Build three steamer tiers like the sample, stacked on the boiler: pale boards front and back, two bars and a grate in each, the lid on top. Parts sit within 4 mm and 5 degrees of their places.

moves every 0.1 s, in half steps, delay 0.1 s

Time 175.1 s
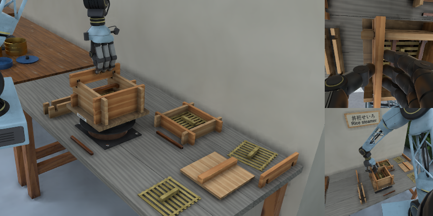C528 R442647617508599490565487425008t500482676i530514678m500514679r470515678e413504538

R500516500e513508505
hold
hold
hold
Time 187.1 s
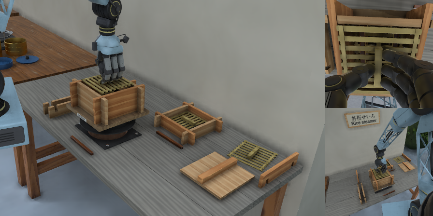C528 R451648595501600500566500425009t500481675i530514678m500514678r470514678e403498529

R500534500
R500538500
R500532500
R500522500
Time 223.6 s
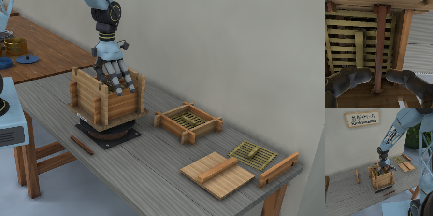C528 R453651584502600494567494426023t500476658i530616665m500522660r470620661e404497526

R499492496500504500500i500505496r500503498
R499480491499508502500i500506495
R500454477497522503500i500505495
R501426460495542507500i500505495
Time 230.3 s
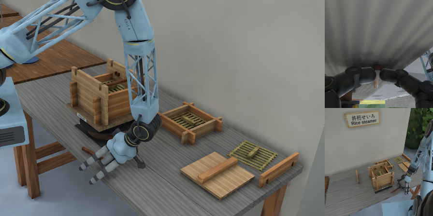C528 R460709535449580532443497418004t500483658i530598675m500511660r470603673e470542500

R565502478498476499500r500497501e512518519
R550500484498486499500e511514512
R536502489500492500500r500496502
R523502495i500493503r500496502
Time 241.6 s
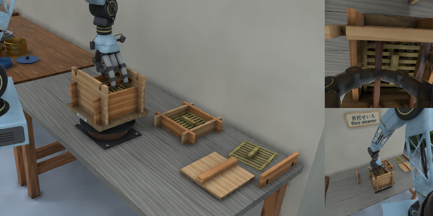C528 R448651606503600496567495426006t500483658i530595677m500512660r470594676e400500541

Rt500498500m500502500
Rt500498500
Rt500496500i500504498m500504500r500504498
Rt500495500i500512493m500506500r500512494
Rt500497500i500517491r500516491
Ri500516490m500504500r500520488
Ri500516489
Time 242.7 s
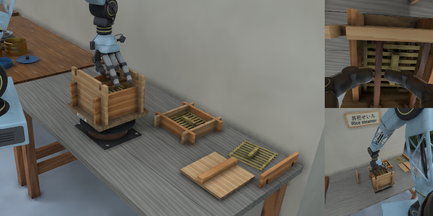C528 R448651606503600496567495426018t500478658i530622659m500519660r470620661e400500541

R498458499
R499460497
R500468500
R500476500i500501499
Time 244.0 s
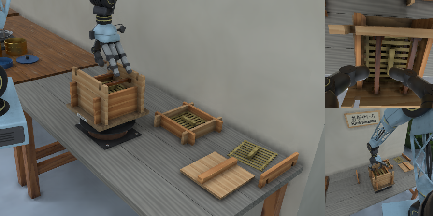C528 R448641606503600496567495426048t500465670i530614666m500536673r470616664e396497536

Rt500452501m500539502r500479511
Ri500490504
Rt500487496i500496501m500511497
hold
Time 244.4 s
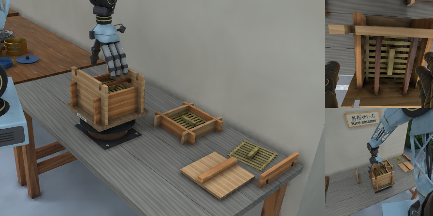C528 R448641606503600496567495426150t500410677i530592678m500584680r470592678e396497536

R502498501t500500499i500497500m500501499r500497500
R503486510t500503499i500494500m500494499r500494500
R503470527t500507500i500492500m500490500r500492500
R508440562t500509500i500490500m500490500r500490500
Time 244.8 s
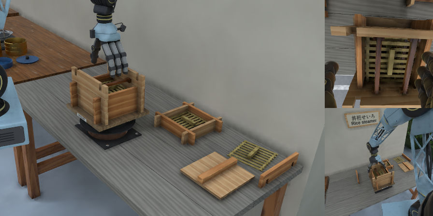C528 R448640606503600496567495426152t500410676i530588678m500586678r470588678e396497536

R515418596499500497500t500511500i500490500m500490500r500490500
R519420621t500509500i500489500m500490500r500489500
R519444632496500499500t500508500i500489500m500489500r500489500
R520500630t500506500i500489500m500489500r500489500
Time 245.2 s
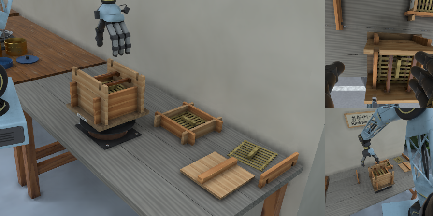C528 R451625623504600496566494426128t500422676i530575679m500573678r470575678e396499541

R521552626499500497500t500506500i500489500m500488500r500489500
R519584619499500497500t500507500i500489500m500488500r500489500e551574607
R519590615t500508499i500489500m500488500r500489500
R518592610501500498500t500509499i500489500m500489500r500488500
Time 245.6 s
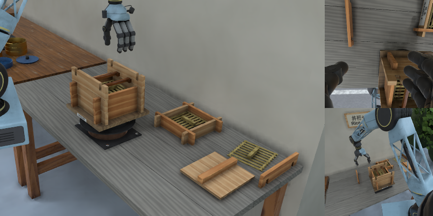C528 R455631649505600493566491426107t500429677i530562678m500559678r470562678e405511561

R517592608501500496500t500509499i500489500m500489500r500488500
R515590607t500510500i500489500m500488500r500488500
R516586603501500498500t500511500i500488500m500488500r500488500
R516582599501500498500t500511500i500488500m500488500r500488500
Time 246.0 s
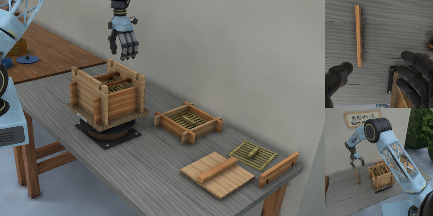C528 R459649671506599492566490426084t500438676i530549678m500546678r470548678e412530582

R516582593501500496500t500511500i500488500m500488500r500488500
R514590586501500496500t500510500i500488500m500488500r500488500
R514596575t500511500i500488500m500488500r500488500
R510600550t500512500i500489500m500495500r500494500
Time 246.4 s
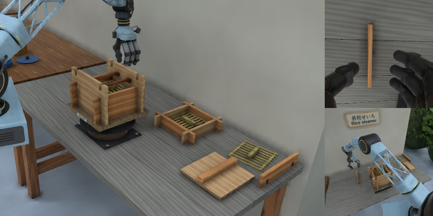C528 R462668692507599491566488426055t500452676i530533679m500530678r470532678e415552599

R505594523t500512500i500494500m500496500r500495500
R502568505t500512500i500495500m500498500r500496500e512538513
R502540501t500512500
R503514499t500505500r500499500
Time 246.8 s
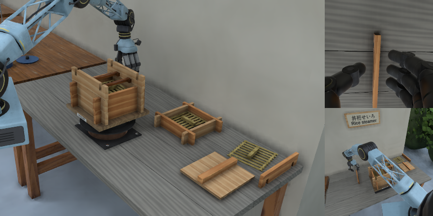C528 R463683697507599491566488426038t500463676i530525678m500525678r470526678e417568606

R501506498t500503499i500498499m500498499r500497499
Rt500501500i500500499m500499500r500499500
Rt500505500
R496500499i500501500m500501500
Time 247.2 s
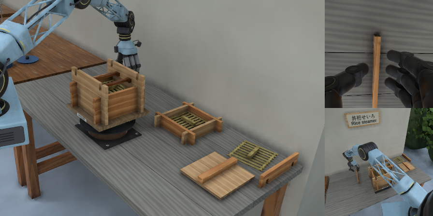C528 R463685697508599492566489426030t500469676i530523678m500523678r470523678e418569606

R485514488t500501500m500501500
R473530475t500503499i500498500m500499499r500498499
R470544470t500502500i500500501m500500501r500501500
R473546474t500502500m500500501r500501500
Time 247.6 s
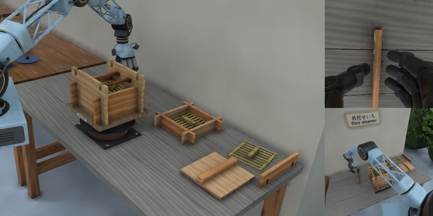C528 R460690694508599492566489426027t500473676i530523678m500523678r470523678e417567606

R484542484i500501500m500501500
R494532494
R501516498
hold
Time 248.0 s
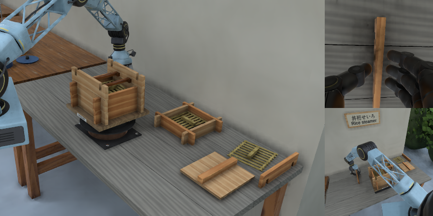C528 R457698692508599492566489426026t500474676i530523678m500524678r470524678e416567606

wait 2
Rt500501500i500499500m500499500r500499500
Rt500504500i500496500m500496500r500496500
Rt500505500i500495500r500495500
Rm500496500
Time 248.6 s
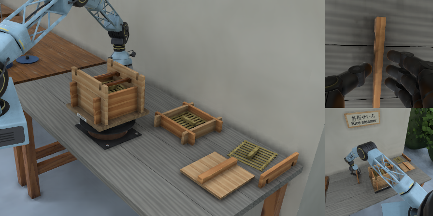C528 R457698692508599492566489426025t500475676i530523678m500524678r470523678e416568606

Rt500505500i500495500m500496500r500495500
Rt500504500i500495500m500496500r500495500
Rt500504500i500495500m500496500r500495500
Rt500501500i500495500m500496500r500495500
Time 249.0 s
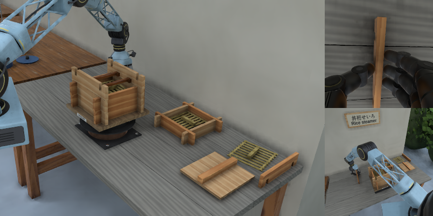C528 R457698692508599492566489426014t500480676i530517678m500518678r470517678e416568606

Rt500499500i500501500m500496500r500500499
Ri500501500m500495500r500501500
Rt500501500i500499500m500501500r500499500
Rt500507498i500495499m500499499r500496499
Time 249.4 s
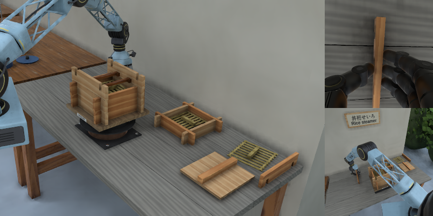C528 R457698692508599492566489426011t500479676i530516678m500515678r470516678e416567606

Rt500512496i500493498m500496498r500493498
Rt500515494i500492497m500493497r500492497
R498498499
R498486499i500492497
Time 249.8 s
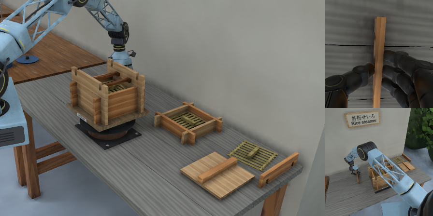C528 R457698692508599492566489426009t500482676i530514678m500514678r470514678e416568606

R500470500t500513495
R500438500
R498410499
R498390499
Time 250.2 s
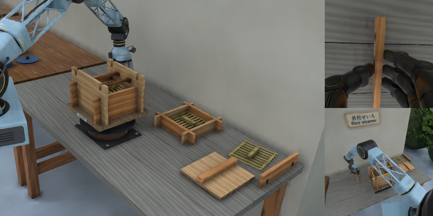C528 R457689692508599492566489426009t500482676i530514678m500514678r470514678e415564605

R498386499
R500388500e495450473
R500388494e495450471
R505386468e494432456
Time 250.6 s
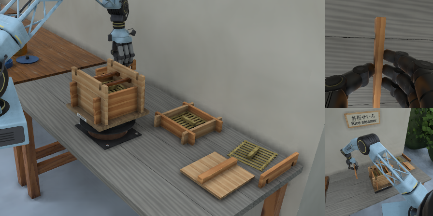C528 R456669692508599492566489426009t500482676i530514678m500514678r470514678e413552599

R509388438e492414438
R515392410e492402421
R518402394e491402412
R519406386e488406407
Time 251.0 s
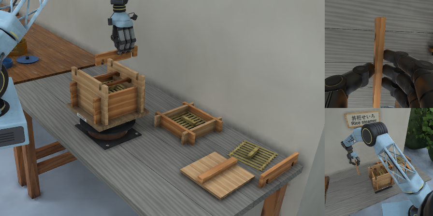C528 R458647681508599493566489426009t500482676i530514678m500514678r470514678e411535587

R519404381e483410403
R521406376e480416400
R523422368e478424399
R523444362e478434401
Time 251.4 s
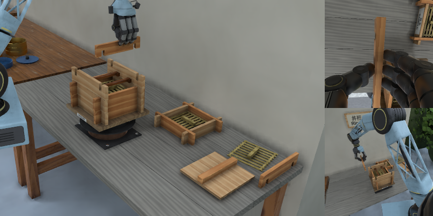C528 R462628657508599493566489426009t500482676i530514678m500514678r470514678e408515566

R525470358
R525488358
R525498358
R523498357
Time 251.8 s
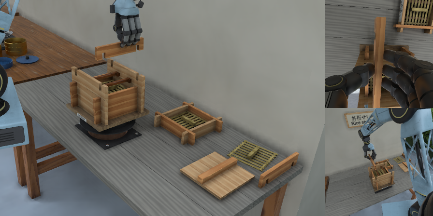C528 R467620625508599493566489426009t500482676i530514678m500514678r470514678e403503547

R523498357
R524500360
R522508366
R519514380
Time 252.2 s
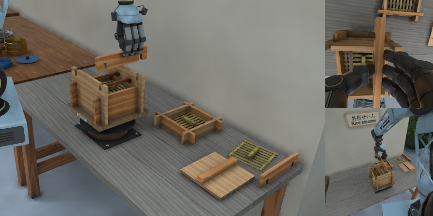C528 R472620596508599493566489426009t500482676i530514678m500514678r470514678e397496531

R513522415
R508524454
R503518484
R502506494498500499500
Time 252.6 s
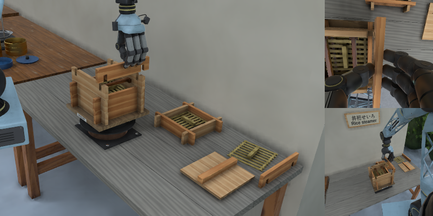C528 R474625581507599492566489426009t500482676i530514678m500514678r470514678e394494524

hold
hold
R493504508
R486508514
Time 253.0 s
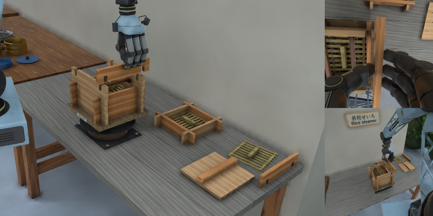C528 R474625580508599492566489426009t500482676i530514678m500514678r470514678e394494524

R483508519
R486506516
R492506510
R497508503
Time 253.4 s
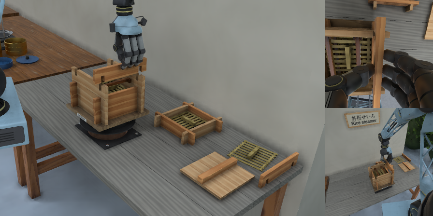C528 R471627584508599492566489426009t500482676i530514678m500514678r470514678e394494525

R500512500
R501516498
R501522498
R500526500
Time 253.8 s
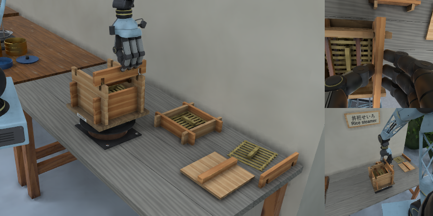C528 R471630584508599492566489426009t500482676i530514678m500514678r470514678e395495526

R500526500
R500524500
R501520498
R500514500
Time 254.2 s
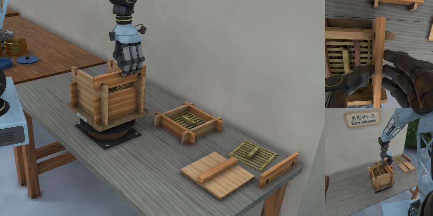C528 R471635584508599492566489426009t500482676i530514678m500514678r470514678e398496528

hold
R498502499
hold
hold
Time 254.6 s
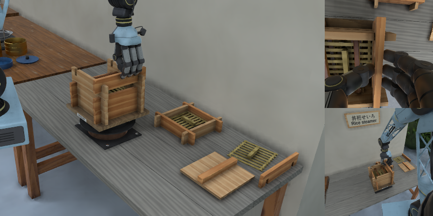C528 R471637584508599492566489426009t500482676i530514678m500514678r470514678e398496529

R500510500
R501518498
R499522497499502502500
R498518499
